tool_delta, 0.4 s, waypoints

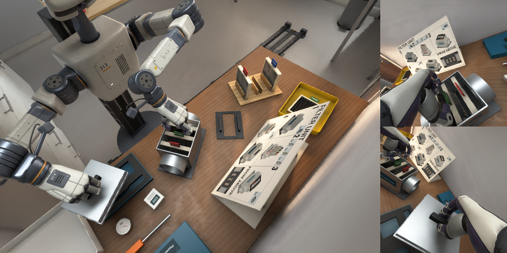R -344 569 146, 0 100 1, 95 0 -30, 10, tips 15 33 124, 23 58 126, 6 58 125, -10 43 56, -22 42 51. L -107 640 356, -2 99 -11, -93 2 38, 32, tips 15 -14 107, 16 -79 108, 6 -44 77, -10 -41 66, -22 -40 58. Base. Camera 809, -8 86 51, 100 9 0

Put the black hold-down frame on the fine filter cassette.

R501500499500500500490t501511497i499494498m500495498r499499500l501499501 L448455453500496487534t499525515i500476517m500500498r500500500l501501502 B500500500
